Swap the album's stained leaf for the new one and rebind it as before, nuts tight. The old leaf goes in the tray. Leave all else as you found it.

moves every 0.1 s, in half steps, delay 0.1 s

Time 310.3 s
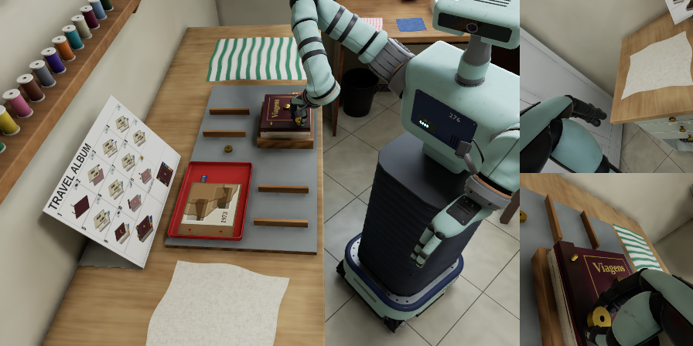C549 R517695474500600500452500588017t512523604i521552606m505554605e525622520 L567649333500600500583500556081t513510603i518411604m503410605e652635327

R502500501
R502500501498500499500
R503500502
R503500502
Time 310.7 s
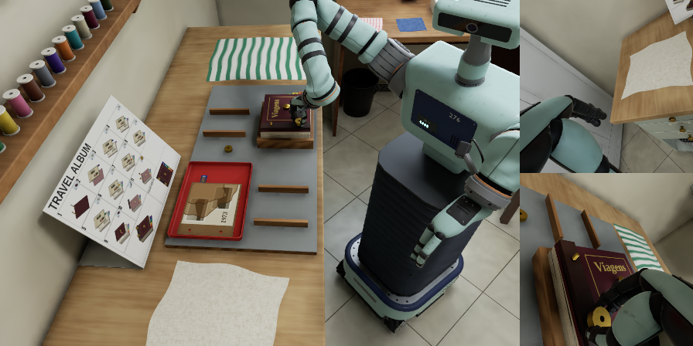C549 R517696474500600499452501588018t512523604i520553606m505554606e525622520 L567649333500600500583500556081t513510603i518411604m503410605e652635327

hold
R502500501
R502502501
hold
R502502501
hold
hold
R502498501
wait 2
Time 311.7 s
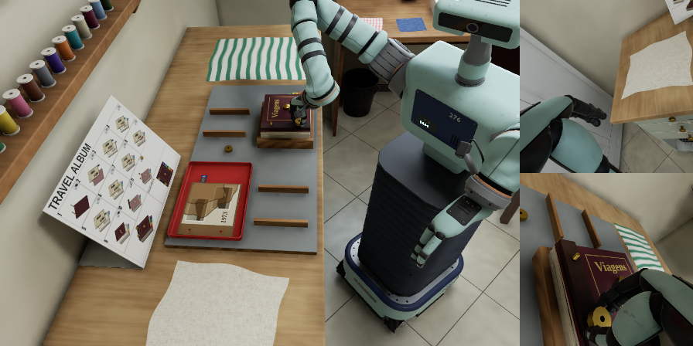C549 R516696474500600499452501588018t512523604i520552605m505554605e525622520 L567649333500600500583500556081t513510603i518411604m503410605e652635327

R502498501
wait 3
R502498501502500501500
R502498501502502501500
R502498501500506500500
R502498501500522500500
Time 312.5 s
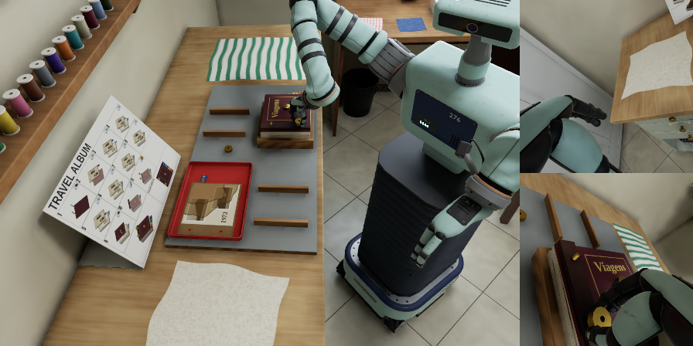C549 R516696474500600500454500589018t512523604i520552605m505554605e525622520 L567649333500600500583500556081t513510603i518411604m503410605e652635327

R502498501500542500500
R502498501500568500500
R500498503500592500500
R502498501500604500500
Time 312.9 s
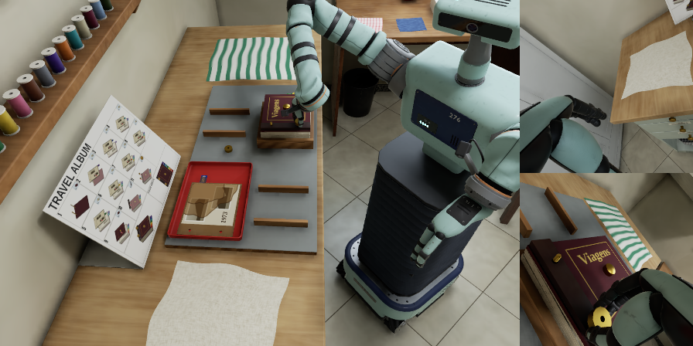C549 R516696474500600500492500600018t512523604i520552605m505554606e523623517 L567649333500600500583500556081t513510603i518411604m503410605e652635327

R503498502499606502500
R503498502499606502500
R502500501500606500500t504524491
R502500501498606499500e507528542
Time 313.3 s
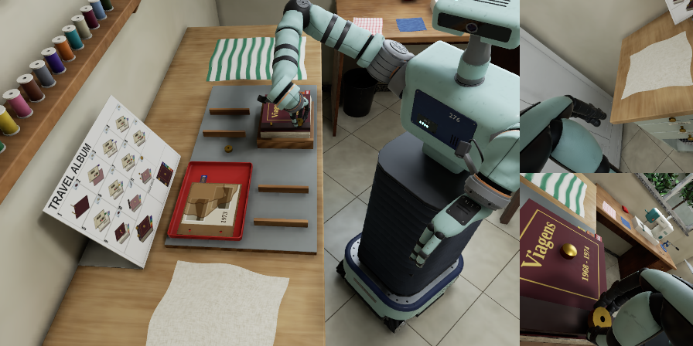C549 R517696474500600500575500566018t512523604i520552605m505554606e520633523 L567649333500600500583500556081t513510603i518411604m503410605e652635327

R502498501497606500500
R502498501499604502500
R502500501500604500500
R502500501500606500500
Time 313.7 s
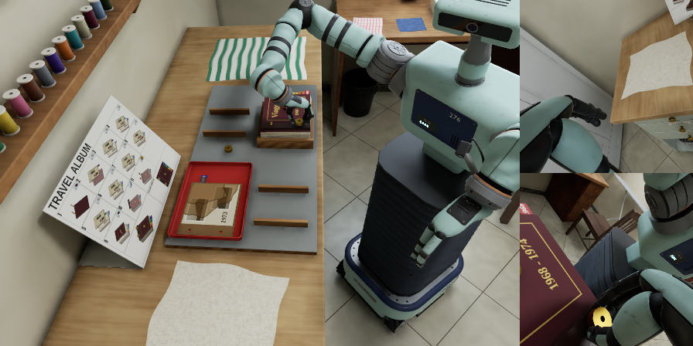C549 R517696474500600500600500491017t512523604i520553605m505554606e526638536 L567649333500600500583500556081t513510603i518411604m503410605e652635327

R502498501499606502500
R502498501499606502500
R502500501497606500500t504523491m500488494
R502500501497606500500
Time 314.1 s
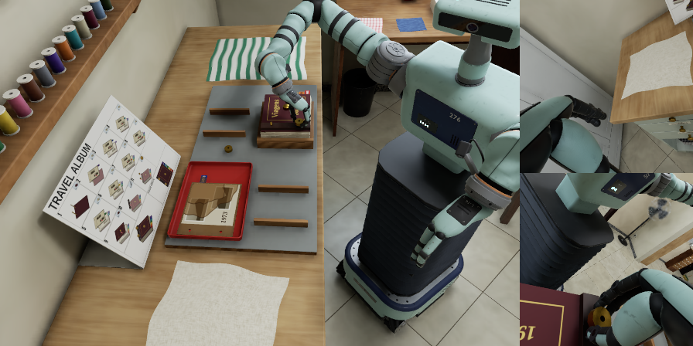C549 R517696474500600501569500427017t512523604i520553605m505554606e535639547 L567649333500600500583500556081t513510603i518411604m503410605e652635327

R502498501499606502500e569514551
R502500501499606502500
R502500501499602502500
R502498501499568502500
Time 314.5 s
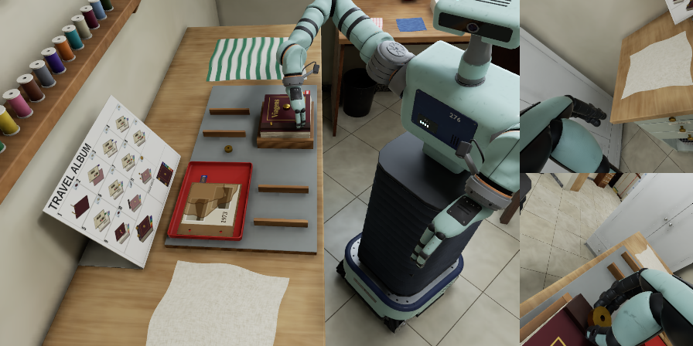C549 R517696474501600501493501400017t513523604i520553605m506554605e550642559 L567649333500600500583500556081t513510603i518411604m503410605e652635327

R502498501498526503500
R502498501
hold
Rt503520493i498489496m499490496
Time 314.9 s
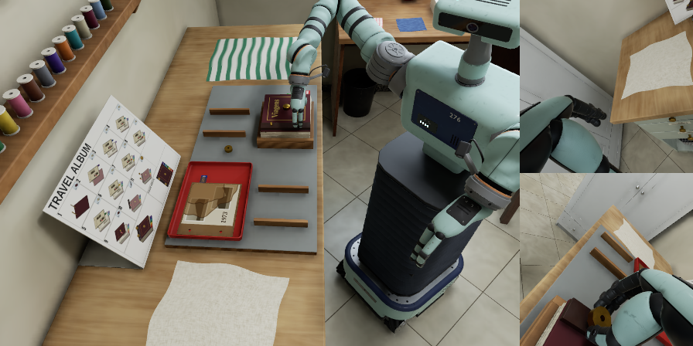C549 R517696474500600500473500404018t513523604i520553605m506554605e555641561 L567649333500600500583500556081t513510603i518411604m503410605e652635327

R502498501500498500500t501508498i499495499m499496499
Rt500499500i500501500m500501500
R502498501500496500500t500499500i500501500
R502498501500492500500t500499500i500502500m501502500
R502498501500482500500t500499500i500502500m500502500
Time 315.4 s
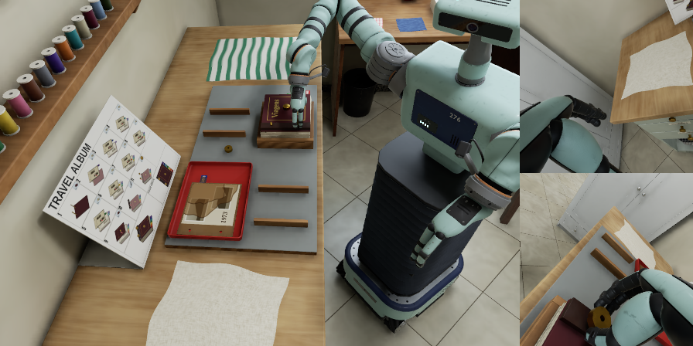C549 R517696474500600500475500403021t513521604i520554606m506556605e555641561 L567649333500600500583500556081t513510603i518411604m503410605e652635327

R502498501500468500500t500496500i500505500m500504500
R502498501502440501500t500493500i500508500m500506500
R502498501502410501500t500494500m500505500
R502498501500396500500t500498500
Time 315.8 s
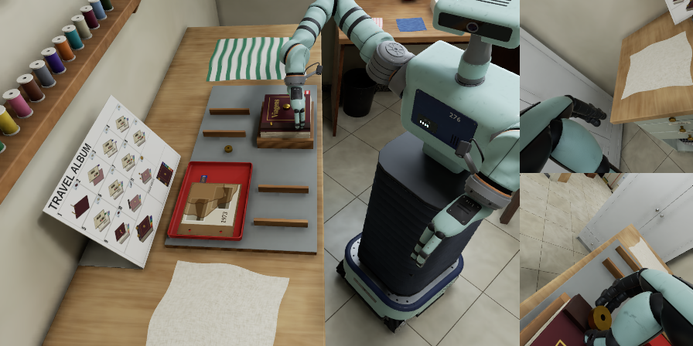C549 R517696474500600501512501401032t513516604i520561606m506561605e548641557 L567649333500600500583500556081t513510603i518411604m503410605e652635327

R500498500500392500500
R503496500500392500500m499501500
R503496500500392500500e431488431
R502496501502392501500
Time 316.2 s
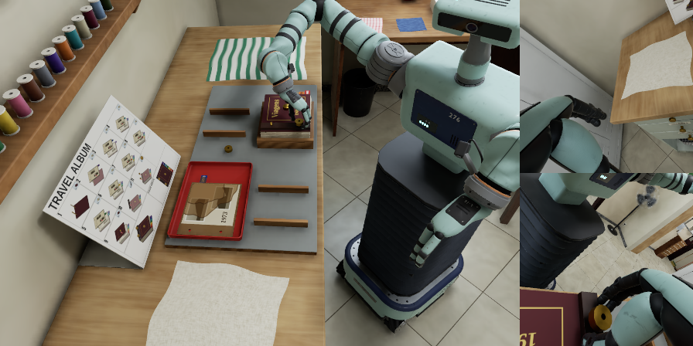C549 R517697474500600499581499441035t513515604i520564606m506563605e532639544 L567649333500600500583500556081t513510603i518411604m503410605e652635327

R502496501503392502500
R503498500503392502500
R503498500502392501500e461480423
R502498501502392501500
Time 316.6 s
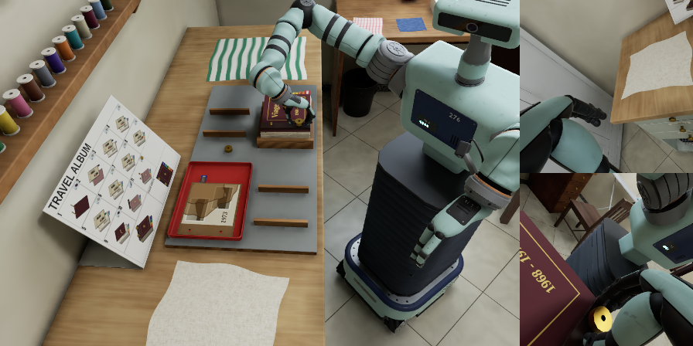C549 R517696474500600499598500520035t513515604i520564606m505563605e522636529 L567649333500600500583500556081t513510603i518411604m503410605e652635327

R502496501503392502500
R502496501503392502500
R502496501500392503500
R502498501500392503500e506462470
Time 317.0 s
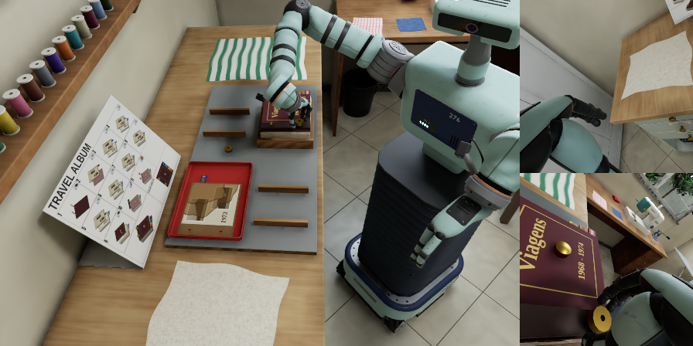C549 R517696474501600500560500580035t513515604i520564606m505563605e520631521 L567649333500600500583500556081t513510603i518411604m503410605e652635327

R502498501502392501500
R502496501502392501500
R502496501500396500500
R502496501500430500500
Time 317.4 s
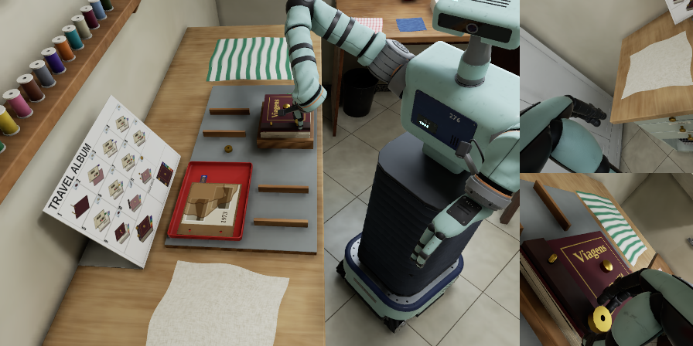C549 R517696474500600500481500598035t513515604i520564606m505563605e523624518 L567649333500600500583500556081t513510603i518411604m503410605e652635327

hold
hold
hold
R502498501500500500500
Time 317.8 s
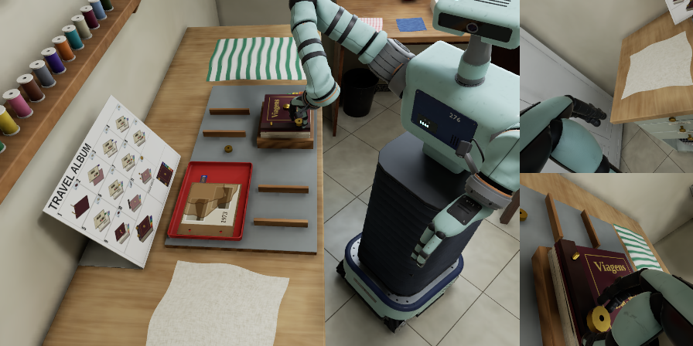C549 R517696474500600500452500588035t513515604i520564606m505563605e524623520 L567649333500600500583500556081t513510603i518411604m503410605e652635327

hold
Rt500504501i500494500m500495500
hold
Rt500504500i500493499m500495500
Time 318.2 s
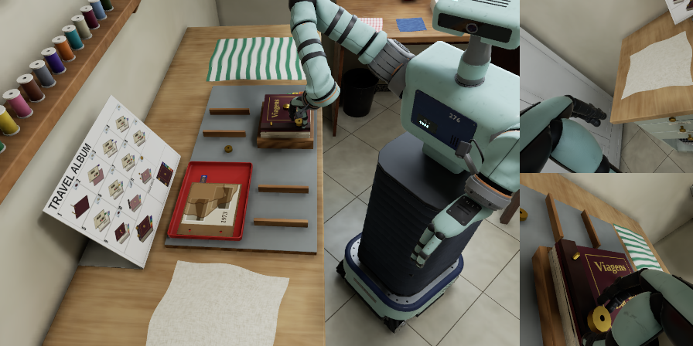C549 R517696474500600500452500587034t513516604i520562606m505562605e524623520 L567649333500600500583500556081t513510603i518411604m503410605e652635327

Rt500505500i500493500m500495500
Rt500506500i500494500m500495500
Rt500505500i500495500m500495500
Rt500502499i499497499m500499499
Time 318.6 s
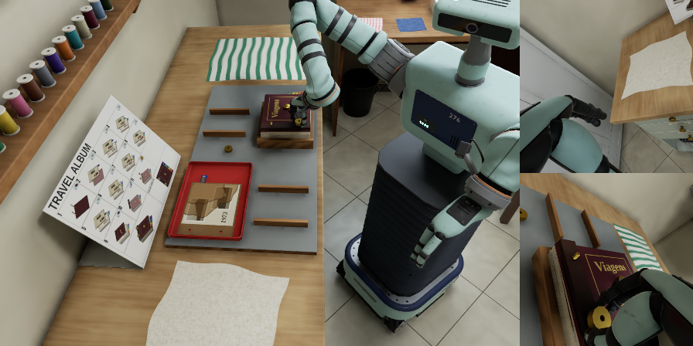C549 R517696474500600500452500588021t513521605i521555606m505556606e524623520 L567649333500600500583500556081t513510603i518411604m503410605e652635327

Rt501512497i498493498m500495498
Rt502521493i498489496m500491496
Rt502525491i498487495m500489495
R503496502499508502500
R503496502499530502500t502524491i497487495m499488495
R502496501500556500500
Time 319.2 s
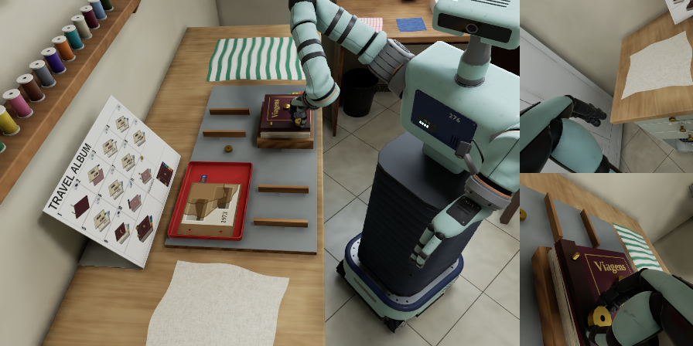C549 R517696474500600500457500590017t513523604i521553605m506555605e524623519 L567649333500600500583500556081t513510603i518411604m503410605e652635327

R502496501498582499500
R503496502497600500500
R503498502500606500500
R503498502500606500500
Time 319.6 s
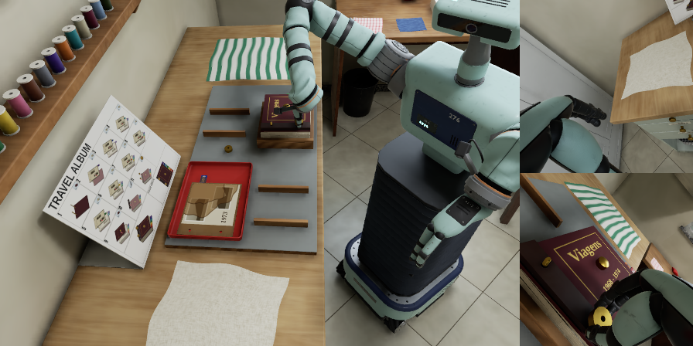C549 R516696474499600499512501599017t513523604i520553605m505554605e521627518 L567649333500600500583500556081t513510603i518411604m503410605e652635327

R503496502500606500500
R502496501498606499500e503530537
R502498501498606499500
R502498501500606500500
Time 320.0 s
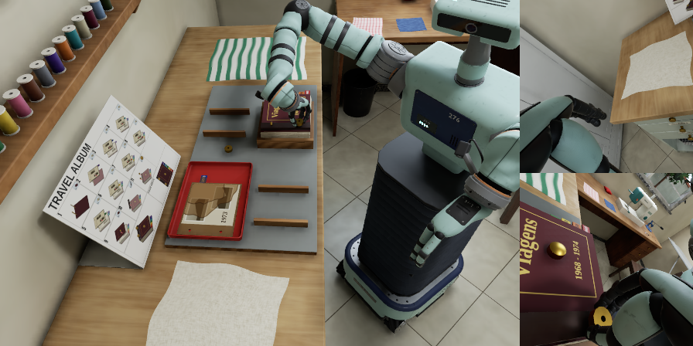C549 R516696474500600500581500559017t513524604i520553605m505555605e521634524 L567649333500600500583500556081t513510603i518411604m503410605e652635327

R503498500500606500500
R502498501499604502500
R502496501499604502500
R500498500497606500500
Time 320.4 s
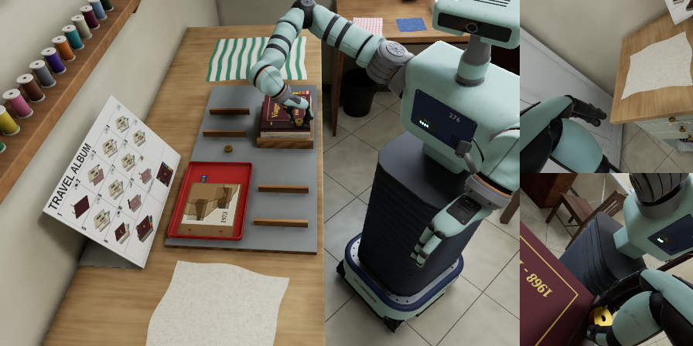C549 R517696474500600500598500481017t513524604i520553605m505555605e527639538 L567649333500600500583500556081t513510603i518411604m503410605e652635327

R500498500497608500500
R502498501499608502500
R502498501499606502500
R499498502497606500500e569512549
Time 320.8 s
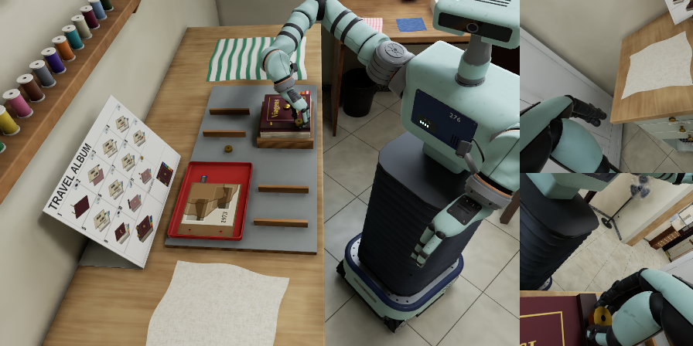C549 R517696474499600501544501410017t513524604i520553605m505555605e545640555 L567649333500600500583500556081t513510603i518411604m503410605e652635327

R500498503499606502500
R502496501497588500500
R503496500497546500500
R502496501499512502500
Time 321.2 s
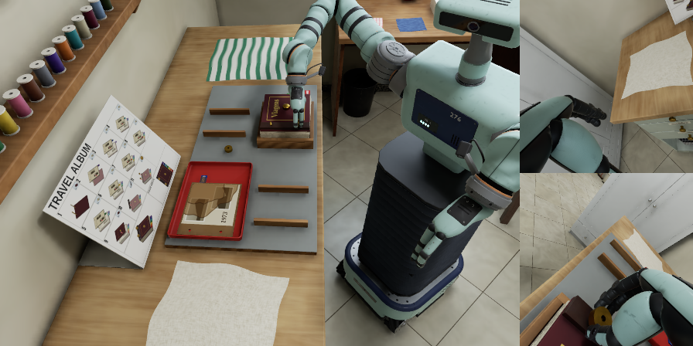C549 R517696474500600500478500402017t513524604i520553605m505555605e554641561 L567649333500600500583500556081t513510603i518411604m503410605e652635327

R502496501
Rt501523491
Rt500514496i499492498m500493498
Rt500502500i500499500m500499500
R502498501500496500500t500499500i500501500m500501500
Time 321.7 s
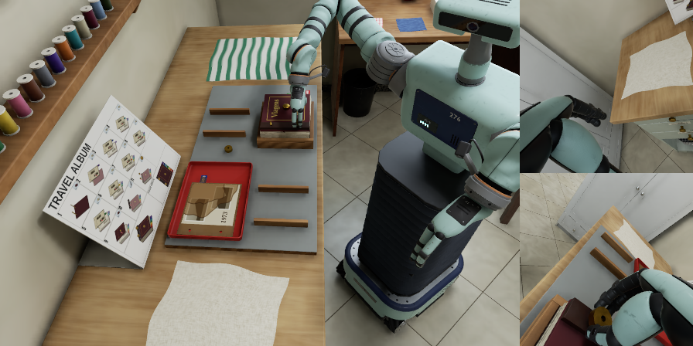C549 R517696474500600499473499404018t513524604i520553605m505555605e555641561 L567649333500600500583500556081t513510603i518411604m503410605e652635327

R502498501500492500500t500499500i500501500m500501500
R502498501502488501500t500499500i500502500m500502500
R502498501502476501500t500498500i500502500m500502500
R502498501500456500500t500493499i500508499m500507499
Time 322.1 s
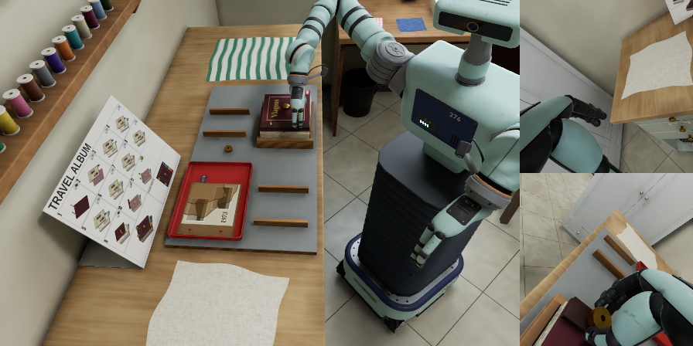C549 R517696474499600500481500402023t513521605i520556606m505557606e554641560 L567649333500600500583500556081t513510603i518411604m503410605e652635327

R502498501500426500500
R502496501500402500500t500496500i500505500m501504500
R503496500500392500500
R503498500502392501500
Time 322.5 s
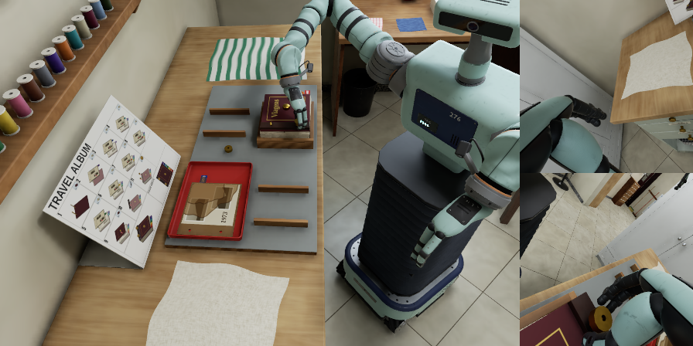C549 R517696474499600499531500405035t513515604i520563605m505563605e546640556 L567649333500600500583500556081t513510603i518411604m503410605e652635327

R503498500502392501500
R503496500502392501500e432492427
R503496500502392501500
R502496501503392502500
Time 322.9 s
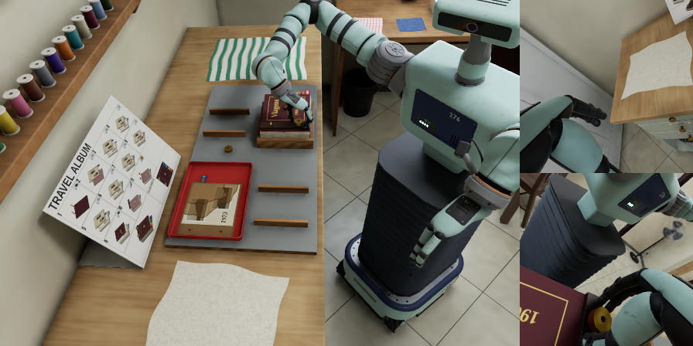C549 R517696474500600499591500459035t513515605i520563606m506563605e531639543 L567649333500600500583500556081t513510603i518411604m503410605e652635327

R502496501503392502500
R503498500503392502500e466478430
R503498500503392502500
R502496501503392502500
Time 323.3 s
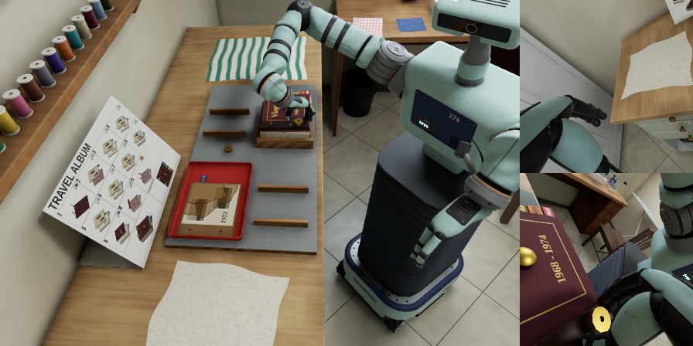C549 R517696474500600499592501540035t513515605i520563606m506563605e522636528 L567649333500600500583500556081t513510603i518411604m503410605e652635327

R503496502502392501500
R503496502500392503500
R502498501500392503500e509462474
R502498501502392501500
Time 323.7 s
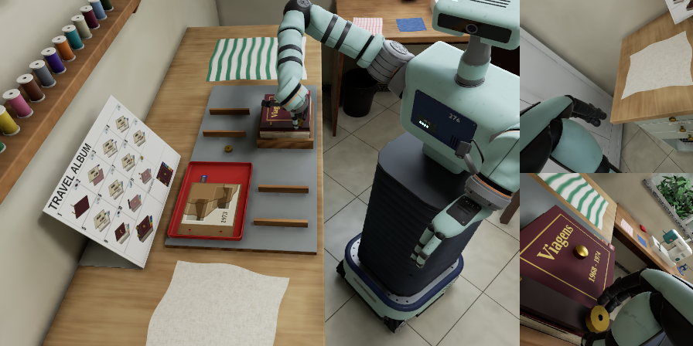C549 R517696474500600499532501595035t513515605i520563606m506563605e521629519 L567649333500600500583500556081t513510603i518411604m503410605e652635327

R502496501502394501500
R502496501502412501500
R502496501500454500500
R502496501499486502500
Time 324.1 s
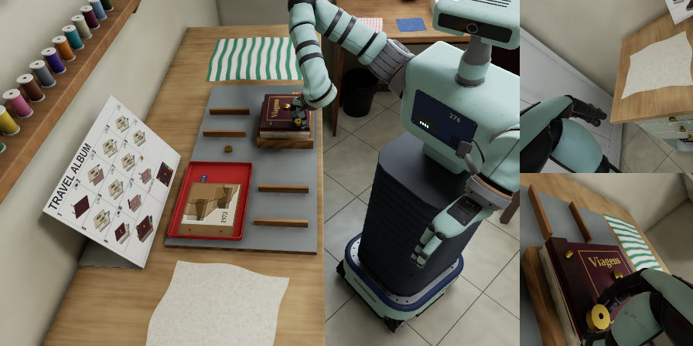C549 R517696474500600500457500590035t513515605i520563606m506563605e524623520 L567649333500600500583500556081t513510603i518411604m503410605e652635327

hold
R502498501500502500500
R502498501t500505500i500495500m500495500
Rt500506500i500494500
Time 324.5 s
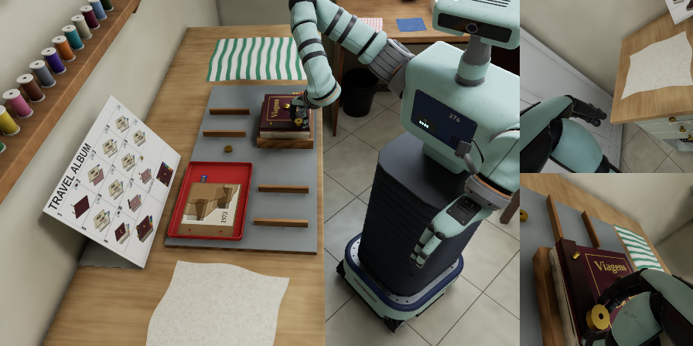C549 R517696474499600500451500587035t513515605i520563606m506563605e524623521 L567649333500600500583500556081t513510603i518411604m503410605e652635327

Ri500494500m500495500
Rt500505500i500494500m500495500
Rt500504500i500499500m500495500
Rt500504500m500495500
